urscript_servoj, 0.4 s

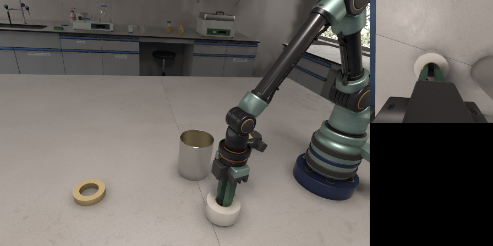R joints -13 30 116 34 0, 369 85 37, 0 0 -100, 23 -97 0, 15. Camera 583 485 488, -21 -86 -47, -98 20 8
servoj([-0.2276, 0.5234, 2.0239, 0.5945, -0.0043])
rq_move(206)

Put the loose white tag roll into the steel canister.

servoj([-0.1672, 0.3042, 1.9894, 0.8469, -0.0028])
rq_move(169)
